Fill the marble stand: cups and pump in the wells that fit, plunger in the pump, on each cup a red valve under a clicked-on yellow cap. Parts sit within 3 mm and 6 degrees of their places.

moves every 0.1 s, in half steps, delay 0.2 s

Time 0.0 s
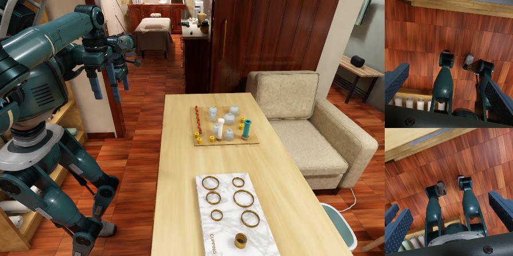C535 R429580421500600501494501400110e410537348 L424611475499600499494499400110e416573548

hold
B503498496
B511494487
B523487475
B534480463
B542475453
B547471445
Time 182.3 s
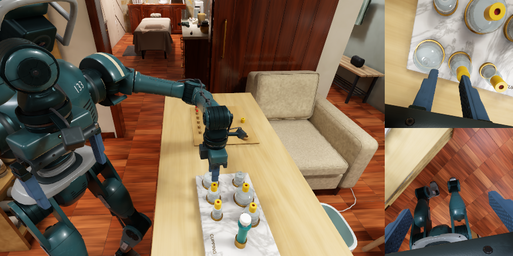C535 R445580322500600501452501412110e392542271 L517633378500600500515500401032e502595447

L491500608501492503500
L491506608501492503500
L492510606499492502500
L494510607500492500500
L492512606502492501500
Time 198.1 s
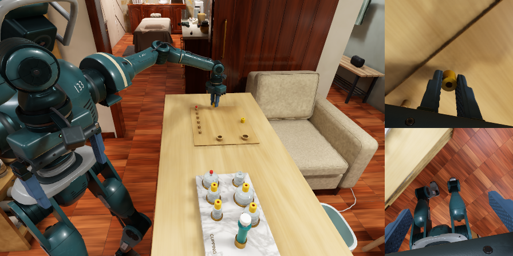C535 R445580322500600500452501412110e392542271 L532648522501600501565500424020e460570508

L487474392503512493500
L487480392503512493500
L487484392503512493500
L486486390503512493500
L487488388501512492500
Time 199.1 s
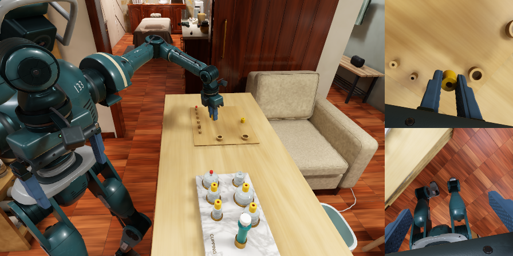C535 R445580322500600500452501412110e392542271 L526636466515599506549498413020e459568508

L488484391504512491500
L488484391504512491500e569556447
L490486391505512493500e574550436
L490486391505512493500e572550423
L488488391504512491500e567550414
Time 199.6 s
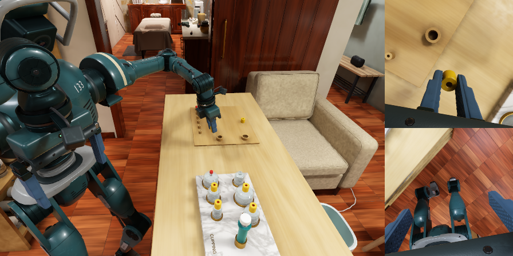C535 R445580322500600500452501412110e392542271 L522632437524597508538498408020e475582499

L486494390504512491500e563540408
L486496390504512491500
L487500394502508494500e550510401
L487508405501504496500e542488413
L491512422e530490428
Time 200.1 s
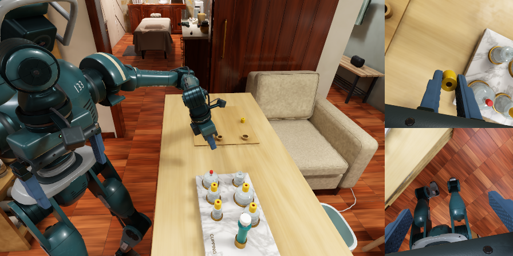C535 R445580322500600500452501412110e392542271 L518630403532594509527500404020e496594469

L493516440e519494445
L493518461e511494466
L495516479e505494481
L499510491500502500500
hold
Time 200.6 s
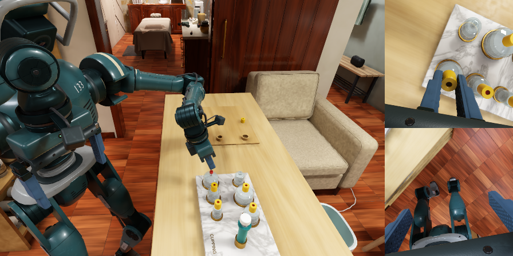C535 R445580322500600500452501412110e392542271 L516633387533594509526500404020e501592456

hold
L499500502
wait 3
L500506500
L502512501
L503516499
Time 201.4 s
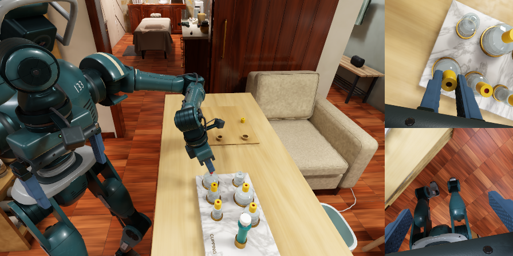C535 R445580322500600500452501412110e392542271 L516635386533594509525500403020e501591455

L503514499
L500510500
L500506500
L498502499
L494502498
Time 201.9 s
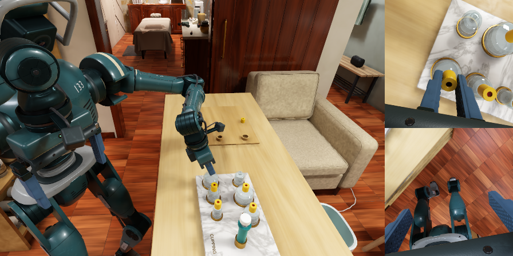C535 R445580322500600500452501412110e392542271 L517638386533594509526500403020e500593455

L494506498
L500508500
L504506501
L506504502499500502500
L506504502498500512500
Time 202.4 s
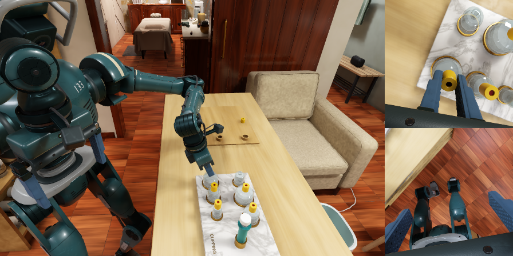C535 R445580322500600500452501412110e392542271 L516639385533594509526500403020e500594455

L506506502494500521500
L504506501492500527500
L502506501492500531500
L500504500492498531500
L500502500493498529500
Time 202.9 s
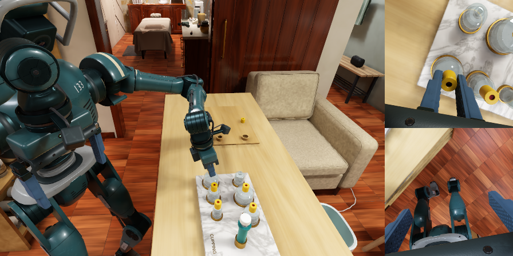C535 R445580322500600500452501412110e392542271 L517640386520598505525500403020e500594457

L500500500495500518500
L500500500
hold
hold
L500504500
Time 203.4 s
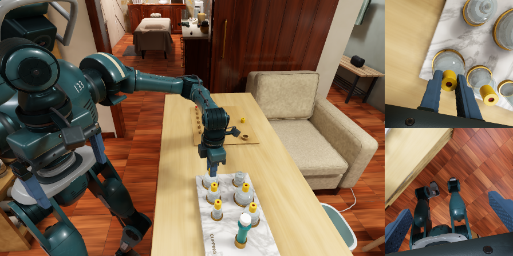C535 R445580322500600500452501412110e392542271 L517641386500600500526500403020e499595458

L500508500
L500512500
L500518500
L500526500
L499532502
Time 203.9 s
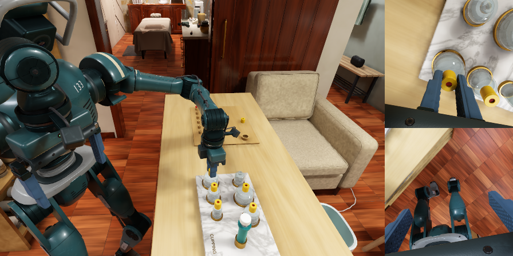C535 R445580322501600500452501412110e392542271 L517641386501600499526499403020e499595458

L497534501
hold
hold
hold
L500516500
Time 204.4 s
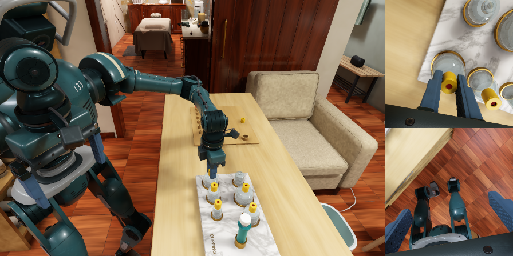C535 R445580322501600500452501412110e392542271 L517643386501600499526499403020e499596458

L500508500
L500500500
L498494499
L498492499
hold
L500498500
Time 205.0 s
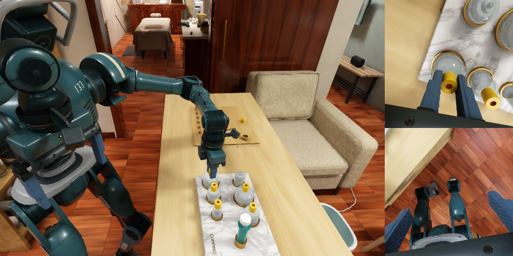C535 R445580322500600500452501412110e392542271 L517642386500600500526500403020e499596458

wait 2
L500504500
L500508500
hold
L500504500500500500512
hold
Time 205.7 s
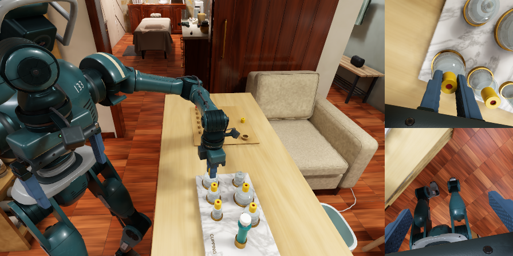C535 R445580322500600500452501412110e392542271 L517642386500600500526500403020e499596458

hold
hold
L500496500
L500474500
L500452504e506474502
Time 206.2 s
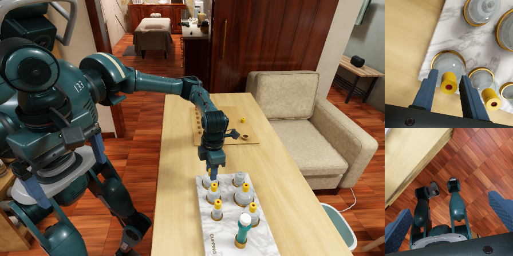C535 R445580322500600500452501412110e392542271 L517643386500600500526500403032e499596458

L498450527500500500497
L496462554502498501497
L493476579499494502500
L493486596499492502500
L492494604500492500500
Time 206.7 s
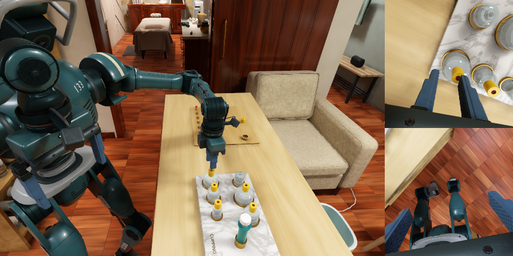C535 R445580322500600501452501412110e392542271 L517633392501600500526500404029e499591463

L492500604502492501500
L493506602501492503500
L492510604499492502500
L492510604500492500500
L492510604500492500500
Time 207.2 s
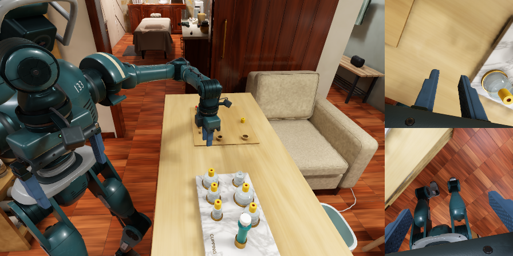C535 R445580322500600501452501412110e392542271 L515632419500600500534500406029e486585488

L491512602500492500500
L492514604502492501500
L492514604501492503500
L492514604499490502500e430462531
L493512602500490500500e432468526
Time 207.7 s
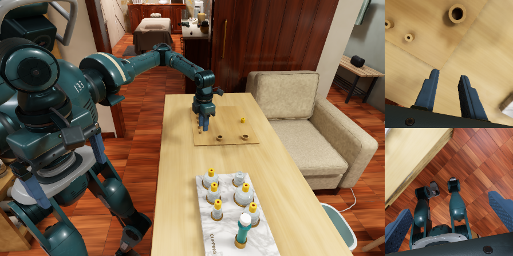C535 R445580322500600501452501412110e392542271 L512635451500600500541500409029e461572507

L493512602500492500500
L492514604500492500500
L492512604500492500500
L492510604502492501500
L492512604502492501500
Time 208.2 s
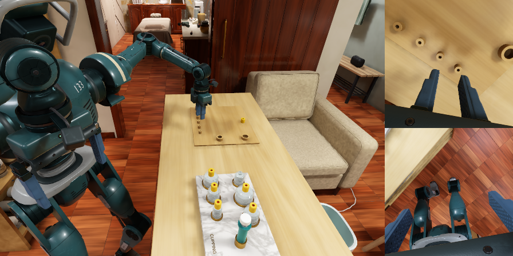C535 R445580322500600501452501412110e392542271 L511638476500600499548499412029e447565512

L493514602500490500500e473496505
L491514602500492500500e477502504
L493516596502494501500
L493516587
L494518571
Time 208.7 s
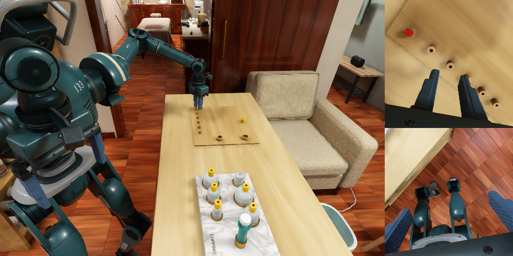C535 R445580322500600500452501412110e392542271 L509641505500600499555499416029e438562513

L496518554
L498518533
L499516519
hold
hold
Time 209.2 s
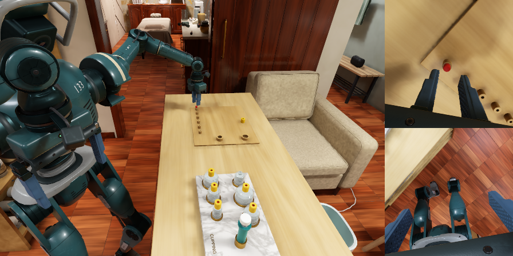C535 R445580322500600500452501412110e392542271 L507646522500600500556500417029e439563513

hold
L500500500
L500502500
L502508501
L504514501
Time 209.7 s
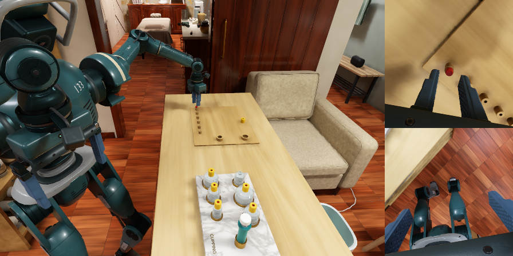C535 R445580322500600500452501412110e392542271 L507647523500600500556500417029e439563513

L504518501
L500516500
L498512499
L500508500
L500506500
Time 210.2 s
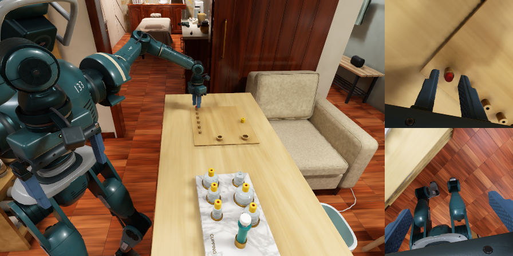C535 R445580322500600500452501412110e392542271 L508651524500600500556500417029e441564513

hold
hold
L500500500500500500479
hold
hold
hold
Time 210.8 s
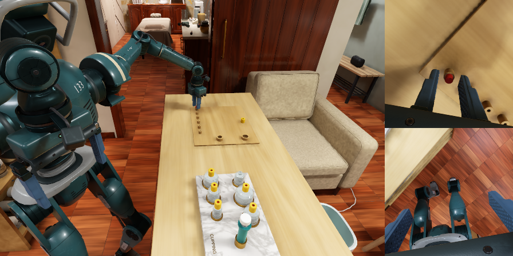C535 R445580322500600500452501412110e392542271 L508652524500600500556500417028e441564513

hold
hold
L500496500500500500496
L500474500500500500504
L501452496
L507450475
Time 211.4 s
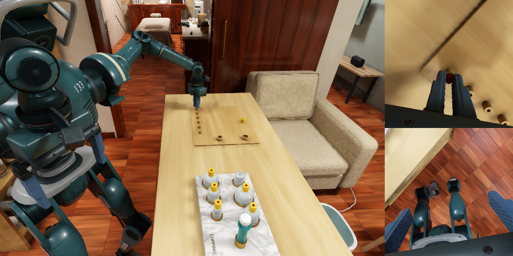C535 R445580322500600500452501412110e392542271 L508652524500600500556500417011e441564513

L514462447500502500500
L519472422500504500500
L523478406500506500500
L526482399500508500500
L527486397498508499500e531518497
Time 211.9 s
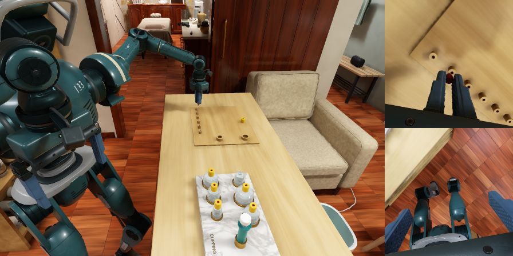C535 R445580322500600500452501412110e392542271 L510641513500600500555500416011e439561513

L526488399498508499500e538524495
L527488397500508500500
L527488397500508500500
L527488397500506500500
L527488397498506499500
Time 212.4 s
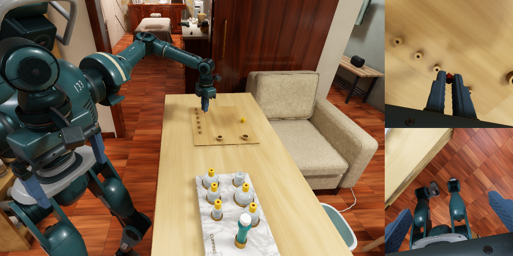C535 R445580322500600500452501412110e392542271 L517637485500600500548500412011e449566512

L526488399498508499500
L526486399500508500500
L527486397500508500500
L527486397500508500500
L527486397501508498500
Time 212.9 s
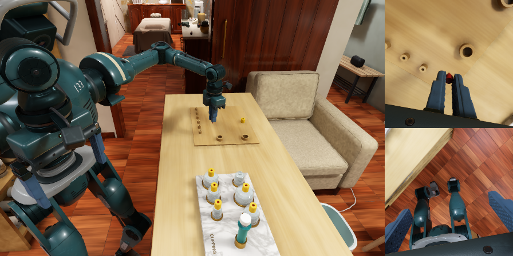C535 R445580322500600500452501412110e392542271 L524633457500600500542500409011e467575504

L527488397501508498500
L527488397501508498500
L527488397500508500500e563518419
L527490397498508499500
L527492397499508497500
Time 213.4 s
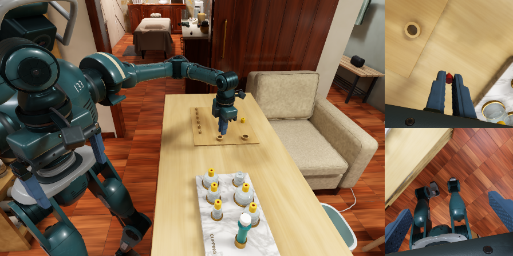C535 R445580322500600500452501412110e392542271 L532630425500600501535501406011e490586482

L526498399501506498500
L524504404500504500500
L523510412500504500500
L519514428499502497500
L512516445
